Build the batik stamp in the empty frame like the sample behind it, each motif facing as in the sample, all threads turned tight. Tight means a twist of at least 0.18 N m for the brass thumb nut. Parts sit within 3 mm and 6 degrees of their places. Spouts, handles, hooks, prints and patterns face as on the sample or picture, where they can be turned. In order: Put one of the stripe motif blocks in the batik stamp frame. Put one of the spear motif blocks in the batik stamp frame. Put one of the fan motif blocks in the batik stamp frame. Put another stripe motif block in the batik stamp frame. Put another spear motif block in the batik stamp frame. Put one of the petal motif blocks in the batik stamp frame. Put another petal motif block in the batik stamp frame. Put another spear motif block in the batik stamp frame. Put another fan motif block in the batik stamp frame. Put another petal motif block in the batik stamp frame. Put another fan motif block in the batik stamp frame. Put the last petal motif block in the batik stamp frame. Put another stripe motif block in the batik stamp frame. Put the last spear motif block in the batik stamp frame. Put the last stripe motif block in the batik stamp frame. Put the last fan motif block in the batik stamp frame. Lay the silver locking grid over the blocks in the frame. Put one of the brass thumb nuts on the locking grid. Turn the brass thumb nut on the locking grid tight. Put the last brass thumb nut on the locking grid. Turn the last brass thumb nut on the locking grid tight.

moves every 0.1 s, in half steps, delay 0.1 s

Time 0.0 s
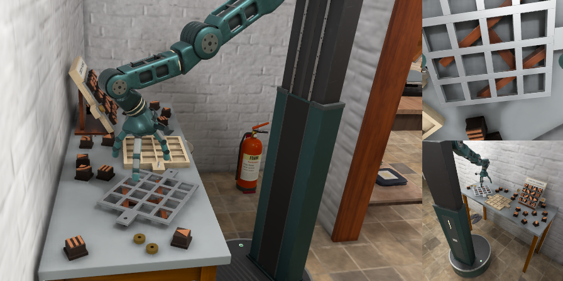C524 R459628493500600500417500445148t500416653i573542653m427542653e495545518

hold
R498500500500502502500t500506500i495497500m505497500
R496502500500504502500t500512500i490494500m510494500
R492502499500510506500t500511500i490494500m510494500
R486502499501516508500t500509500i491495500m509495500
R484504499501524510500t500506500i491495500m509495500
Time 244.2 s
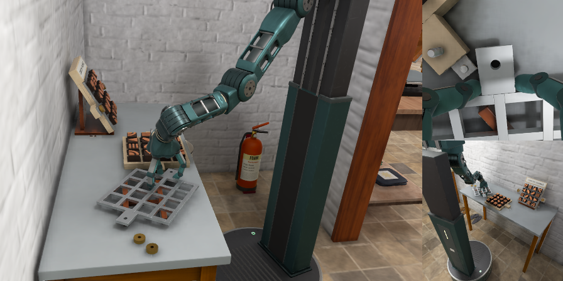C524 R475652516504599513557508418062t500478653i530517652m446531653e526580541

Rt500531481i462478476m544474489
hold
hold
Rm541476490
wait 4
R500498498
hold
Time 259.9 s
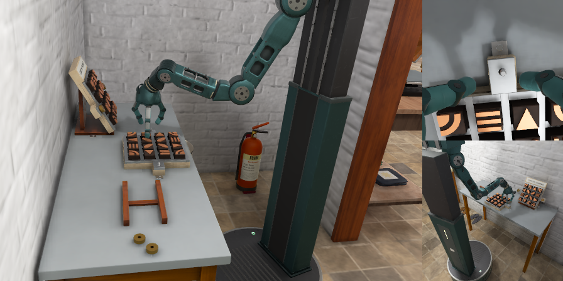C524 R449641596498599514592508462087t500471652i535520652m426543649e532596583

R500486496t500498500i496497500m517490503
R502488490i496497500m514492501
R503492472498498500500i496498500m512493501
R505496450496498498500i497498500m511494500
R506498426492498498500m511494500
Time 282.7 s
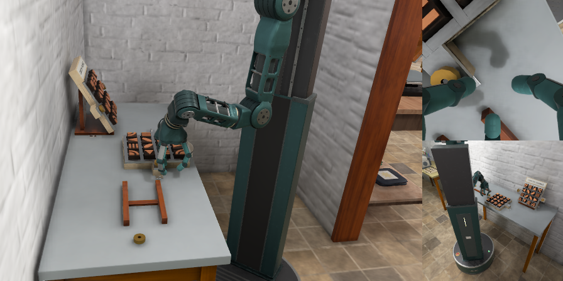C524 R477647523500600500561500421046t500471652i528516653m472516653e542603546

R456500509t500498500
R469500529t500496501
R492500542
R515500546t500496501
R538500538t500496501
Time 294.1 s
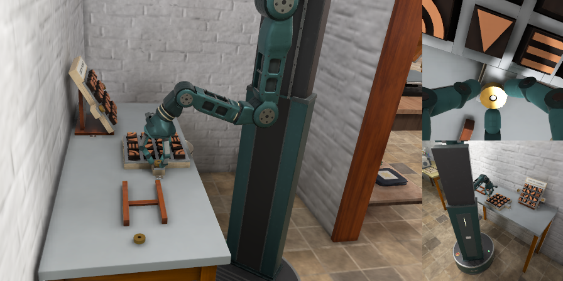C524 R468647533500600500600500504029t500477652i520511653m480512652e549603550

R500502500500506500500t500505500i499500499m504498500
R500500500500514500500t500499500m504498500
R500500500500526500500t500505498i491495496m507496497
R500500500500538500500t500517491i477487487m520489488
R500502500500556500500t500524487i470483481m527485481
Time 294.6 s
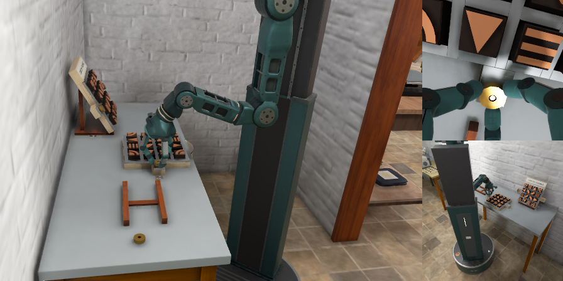C524 R469647533500600500600500491024t500480652i518510652m483510652e548603550

R500500500500572500500t500526486i469482479m529483479
R500500500501580498500t500528484i467481476m532482476
R502500501501584498500t500530482i463479471m534480473
R504500500501586498500t500528482i462478470m533481473
R504500498499582502500t500527483m535480472
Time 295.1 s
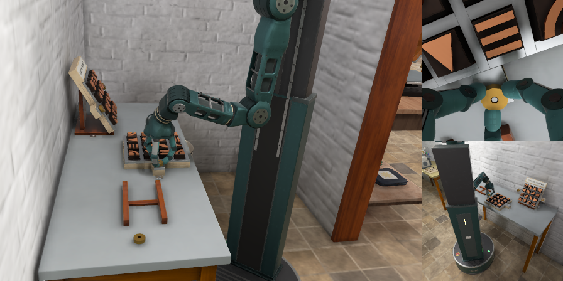C524 R468648534500600500576500435020t500484651i516509652m482510652e542603548

R500500493499556502500i466480472
hold
R496500491i468482473m539478470
hold
R496500491498514499500
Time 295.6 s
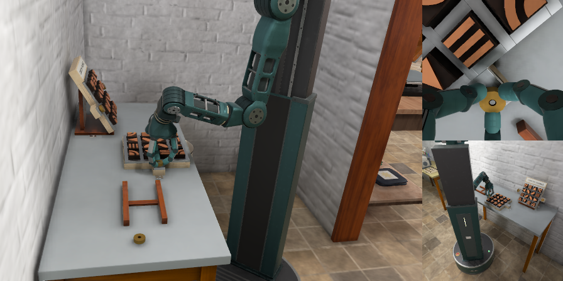C524 R469648534500600500554500416020t500484651i514508651m480512652e538602545

R496500491498544499500i467483474
R496500491500570500500i467483474
R495500493500560500500i467483474
R495500497i467483474
Rt499532481i467484475m535479472
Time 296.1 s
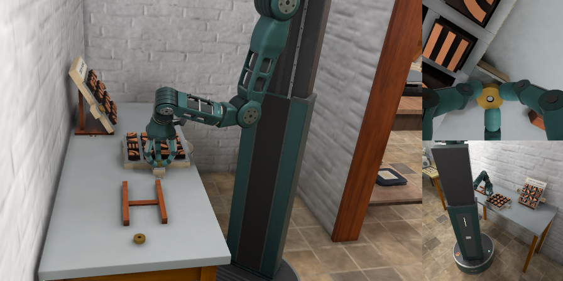C524 R469648533500600500526500403021t500479652i514508651m484509651e533602543

Ri467483475m534480472
Rt500525487i474487483m527483481
Rt500509496i490495495m510494495
R496498502t500499500i501500500m500500501
Rt500499500m499500500
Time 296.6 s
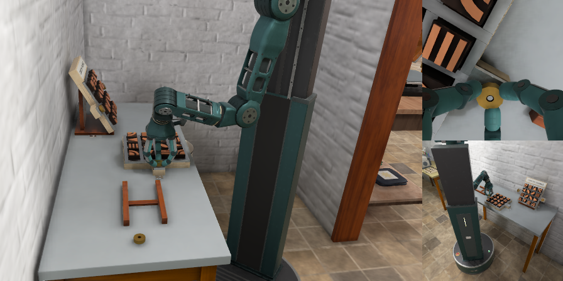C524 R469647533500600500524500403023t500478652i515509652m483510652e532602543

R498498503t500498500i500500499m499501499
R499496502t500497500i500500499m499501499
R500494500500500500500t500494500i504503499m496502499
R501486498500486500500t500492500i510506499m491505500
R501478498500472500500t500494500i511506500m492504501
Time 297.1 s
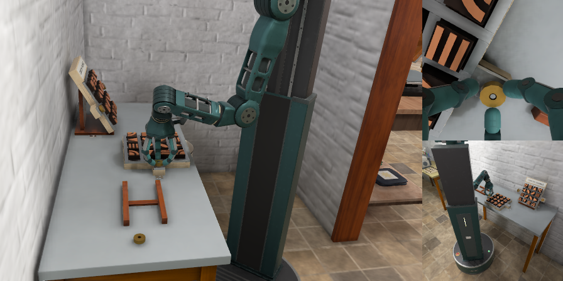C524 R468646533500600500523500403032t500473652i520511652m479512651e531601543

R499478497500478500500i507504501
R496480491i502501501
R487486471496502502500
R477490452491504504500
R466494431488508505500
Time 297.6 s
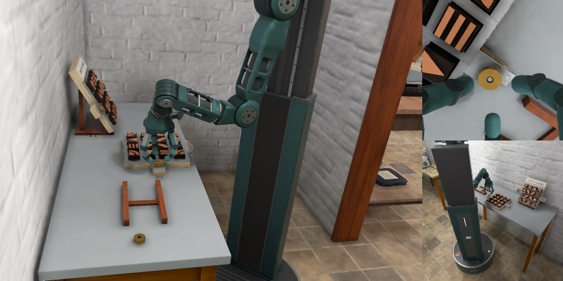C524 R467641529499600498534499406047t500468652i528516653m473516652e531601542

R459496416487510506500
R454496404484512507500
R454496399484512507500
R456496396483516506500
R462496394484518504500
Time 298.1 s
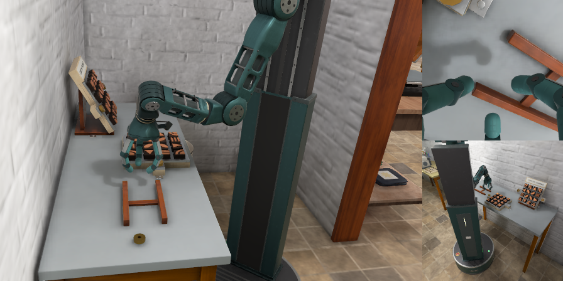C524 R456640506493599487525489404046t500468652i527516653m473516652e520597533

R466496395485522503500
R470496392486526501500
R479496393485530498500
R487496395486534496500
R497498406490536494500
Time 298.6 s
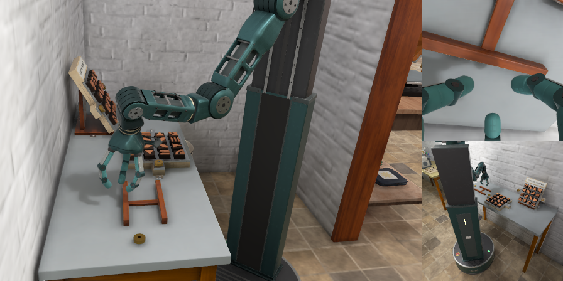C524 R448640478488596476503476403046t500468652i527516653m473516652e508587518

R506498418493538492500
R514498436497534489500
R516498453499530490500
R515500467499524490500
R513500478498524492500
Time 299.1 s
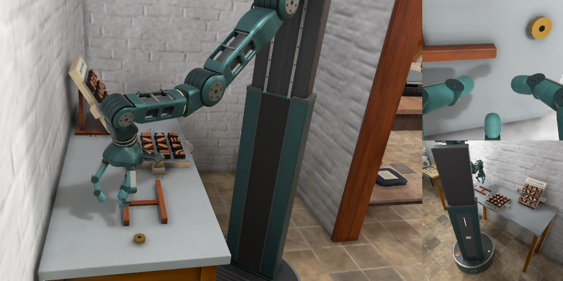C524 R450639461488596477472474407046t500468652i527516653m473516652e500574504

R508500486495548488500
R503500495492576482500
R499498502490594478500
R498500503488598477500
R499500502488598477500
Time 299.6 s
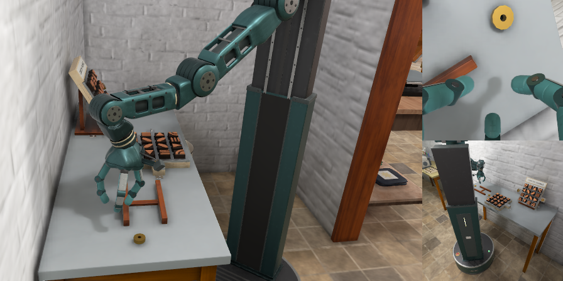C524 R452639458488597478424477440046t500468652i527516653m473516652e494567503

R500500500488598477500
R502500501488598477500
R501500503488598477500
R499500502488596477500
R501500498487592479500
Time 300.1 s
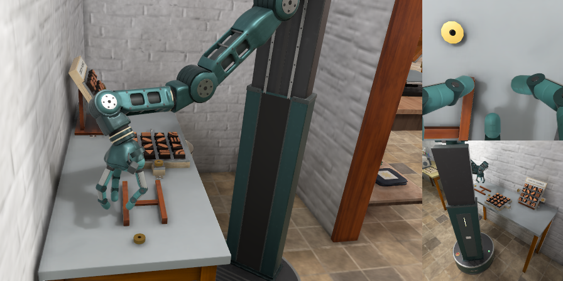C524 R452639458488597478403494523046t500468652i527516653m473516652e494574512

R508502493493566484500
R515502486500538488500
R521502475505526491500
R526504471508528491500
R532508470509530489500
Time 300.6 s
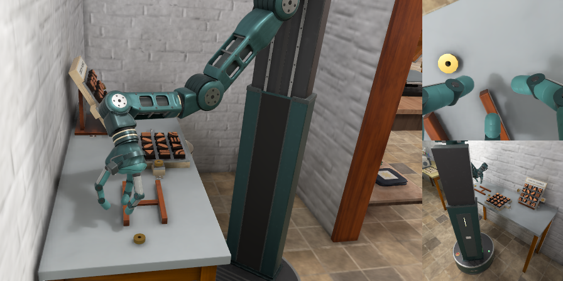C524 R455640455491598482424505565046t500468652i527516653m473516652e500581516

R536508470510532487500
R539512472512534488500
R536514474512534491500
R532518477511530493500
R528522479511526493500
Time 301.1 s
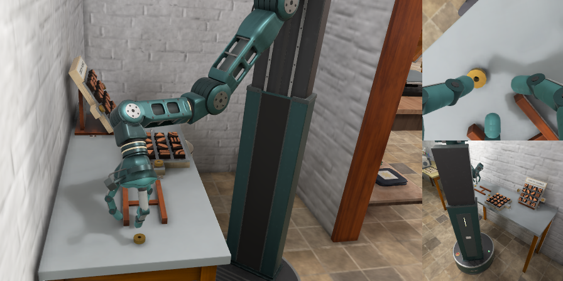C524 R464643448497600494446504584046t500468652i527516653m473516652e505582512

R523526484510520494500
R518526489506516497500
R510524494503510499500
R505520499
hold
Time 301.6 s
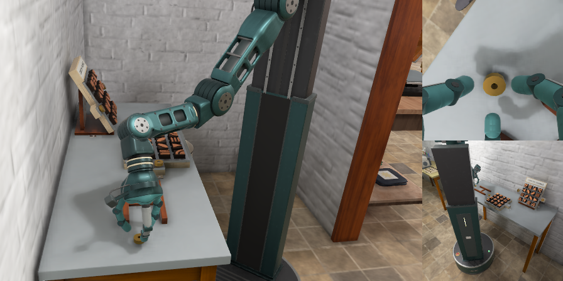C524 R469649445500600500459500591046t500468652i527516653m473516652e507581508

hold
R500500500
hold
R500502500t500503500i497498500m502499500
R497508501t500508500i492496500m507496500
R494516503t500501499i498499499m502499499
R495520504t500505498i493496497m508495497
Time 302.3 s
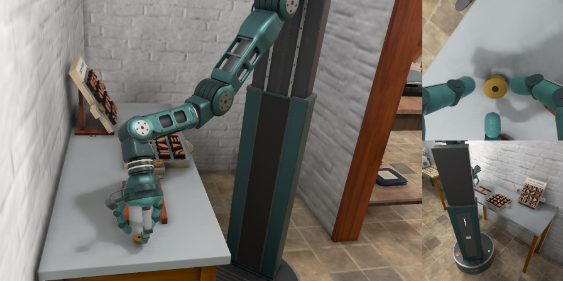C524 R469650445500600500459500591041t500471652i525514653m475515653e507581508

R499522502t500504500i497498500m503498500
R500518500t500503501
R498512499t500502501i498499501m501499501
hold
Rt500506498i493496497m508496497
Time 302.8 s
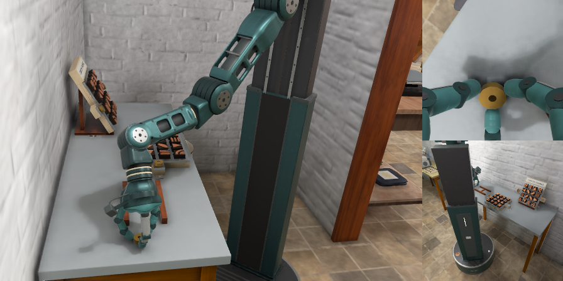C524 R468655446500600500459500591030t500476652i520511652m480512652e506580507

Rt500510496i487493494m513493494
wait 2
Ri490494495
hold
R502492501
R502480501
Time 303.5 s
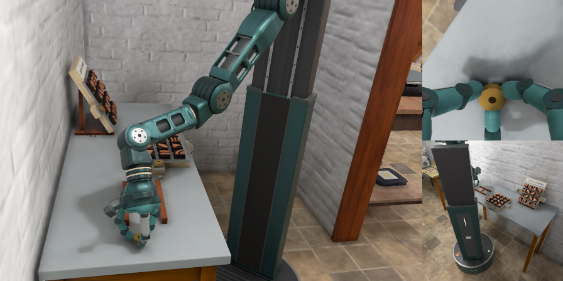C524 R468655445500600500459500591024t500479651i517510651m483510651e505580507

R500462500
R499446502
R497440517500504500500
R497442537501506498500
R492454565501510498500
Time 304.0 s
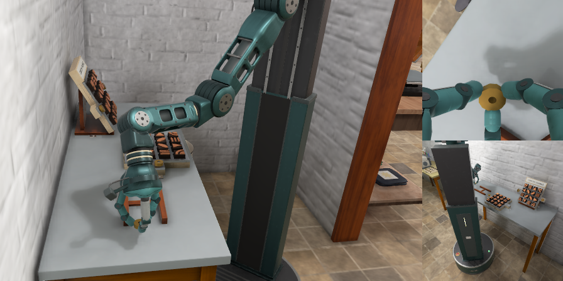C524 R468644448500600500461500592024t500479651i517510651m483510651e508583510

R491466587500514500500
R488482604500516500500
R487492610503518499500
R487498610503518499500
R487500610503518499500
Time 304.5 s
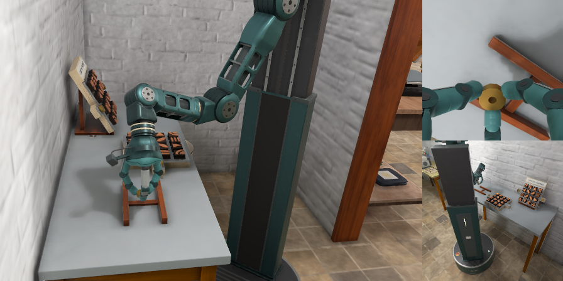C524 R465637472500600500473500596024t500479651i517510651m483510651e513592524

R487500610500518500500
R487500610500518500500
R488500611502518501500
R487500613503518499500
R488500611503516499500
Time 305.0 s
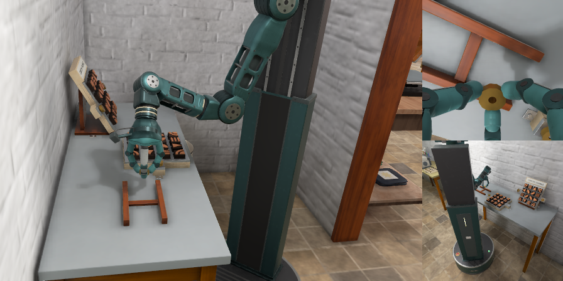C524 R462637500500600500489500599024t500479651i517510651m483510651e519598539

R487500610502516501500
R487502610502518501500
R486500612503518499500
R488500611501518498500
R488500611500518500500
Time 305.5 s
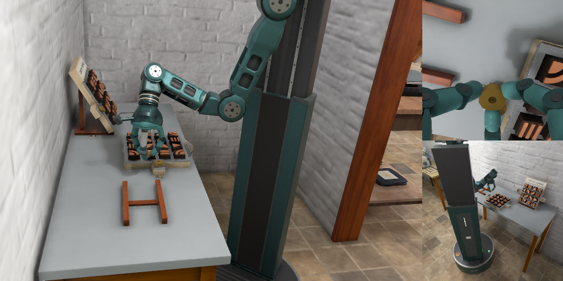C524 R459637529500600500504500600024t500479651i517510651m483510651e523600548

R488500611502518501500
R487500610503516499500
R487500610503516499500
R488500611502518501500
R488498611502518501500
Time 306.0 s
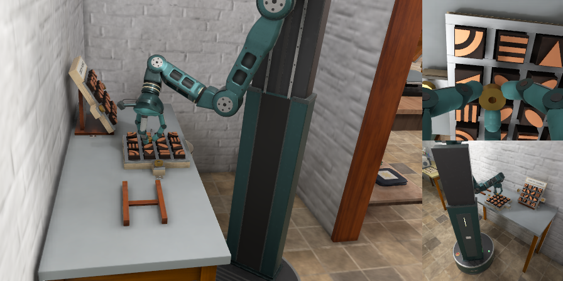C524 R456638558500600500520500598024t500479651i517510651m483510651e520599556

R488498611500518500500
R488498611500516500500
R491500606502516501500
R492500597503514499500
R496500583501510498500
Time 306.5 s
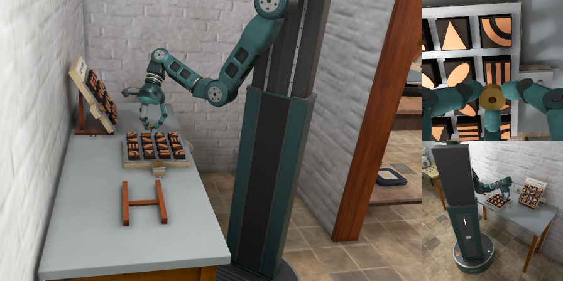C524 R453638586500600500534500594023t500479651i517510651m483510651e515595568

R496498567500508500500
R498498552502506501500
R498500536
R499500522500502500500
R501500510500502500500
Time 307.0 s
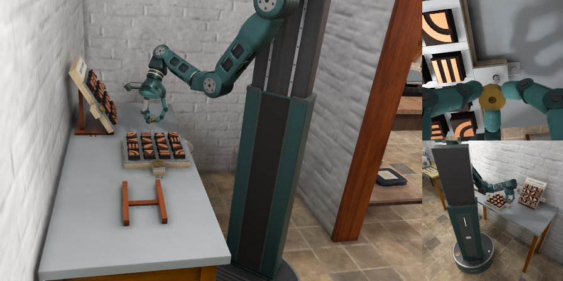C524 R452638600500600500539500592023t500479651i517510651m483510651e511591576

hold
hold
hold
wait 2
R498500499
hold
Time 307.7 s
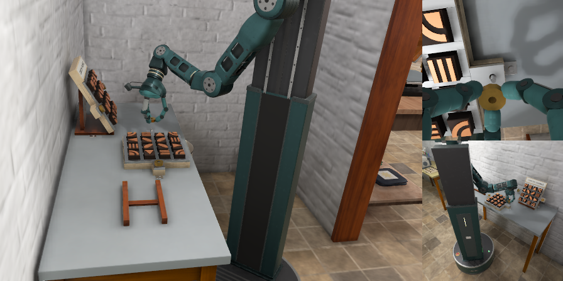C524 R452638601500600500540500592023t500479651i517510651m483510651e511590577

hold
hold
R500512500
R500524500
R500530500
R500528500
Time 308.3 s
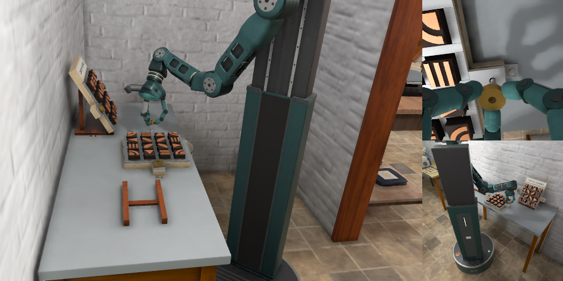C524 R452641601500600500540500592023t500479651i517510651m483510651e511590577

R500524500
R501518498
R498508499
R499502497
hold
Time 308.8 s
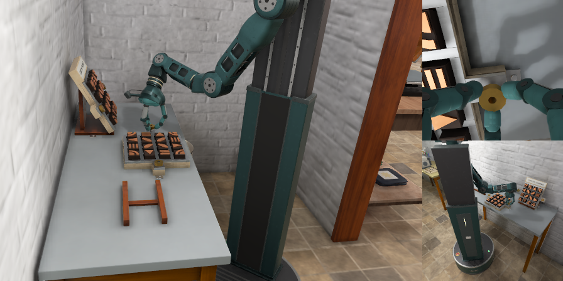C524 R452645601500600500540500592023t500479651i517510651m483510651e511590577

R504502498
R504502500
R504502505
R500502504
R496502502
